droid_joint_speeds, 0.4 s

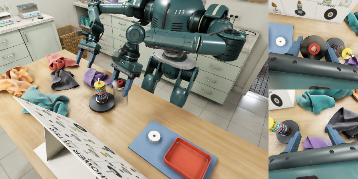R joints 79 74 -87 127 -132 55 -124, 494 -266 149, 69 13 -71, 17 -99 -2, 72. L joints 97 25 -90 88 -105 80 -121, 578 73 207, 42 -5 -90, -9 -100 1, 57. Torso joints 414. Base. Camera 918 413 610, -60 -47 -65, -62 78 1

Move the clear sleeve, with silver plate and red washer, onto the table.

[0.00, 0.00, 0.00, 0.00, 0.00, 0.00, 0.00, 0.34, -0.32, 0.03, -0.19, 0.02, -0.31, -0.31, 0.14, 0.57, 0.000, 0.000, 0.000, 0.000]
